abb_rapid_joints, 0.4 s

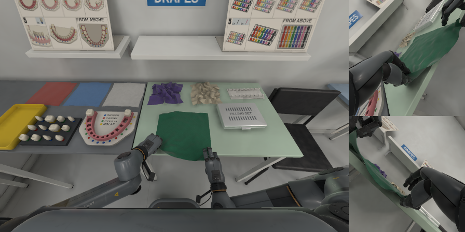R joints 26 55 -109 103 -76 -97 128, 362 -161 802, 84 -4 -54, 54 15 83, 33, tips 17 22 124, 26 71 125, 6 71 124, -13 40 67. L joints -7 52 -55 130 -24 -45 52, 394 83 829, 31 -4 -95, -81 51 -28, 0, tips 15 -39 124, 24 -52 125, 6 -53 126, -14 -43 56. Torso joints 673. Base. Head 0 52. Camera 125 0 1421, 61 0 -79, 0 -100 0
T_ROB_R: MoveAbsJ [26.0,55.4,-109.1,102.6,-75.6,-97.2,128.4], vmax, fine, tool0;
T_ROB_R: g_MoveTo 32.9;
T_ROB_R: Set_thumb [16.9,21.8,123.6];
T_ROB_R: Set_index [25.8,71.5,124.8];
T_ROB_R: Set_middle [5.6,70.9,124.5];
T_ROB_R: Set_ring [-13.1,40.1,66.9];
T_ROB_L: MoveAbsJ [-6.8,51.8,-55.1,130.5,-24.2,-44.6,51.5], vmax, fine, tool0;
T_ROB_L: g_MoveTo 0.0;
T_ROB_L: Set_thumb [14.7,-38.9,124.5];
T_ROB_L: Set_index [23.9,-51.7,125.3];
T_ROB_L: Set_middle [5.6,-53.1,125.6];
T_ROB_L: Set_ring [-13.6,-43.3,56.0];
Set_torso [673.4];
Set_base [0.0,0.0,0.0];
Set_head [0.1,52.1];

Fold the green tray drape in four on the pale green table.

T_ROB_R: MoveAbsJ [26.0,55.3,-109.1,102.6,-75.6,-97.2,128.4], vmax, fine, tool0;
T_ROB_R: g_MoveTo 30.4;
T_ROB_R: Set_thumb [17.0,23.0,123.1];
T_ROB_R: Set_index [25.6,70.0,125.1];
T_ROB_R: Set_middle [5.6,69.9,124.9];
T_ROB_R: Set_ring [-13.1,40.1,65.9];
T_ROB_L: Set_thumb [19.2,-59.0,116.8];
T_ROB_L: Set_index [22.9,-40.1,121.3];
T_ROB_L: Set_middle [5.6,-43.4,120.6];
T_ROB_L: Set_ring [-13.4,-43.4,56.0];
